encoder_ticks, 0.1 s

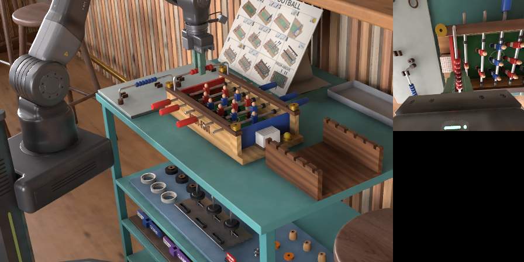R joints 6 42 85 0 53 13, 560 -115 137, 0 0 -100, -32 -95 0, 15. Torso joints 423. Base. Camera -849 -1341 897, 66 59 -46, 64 -77 -7
2111,2524,3015,2046,2655,2198,15,423,0,0,2048

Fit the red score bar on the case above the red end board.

2110,2527,3017,2045,2649,2190,0,423,0,0,2048
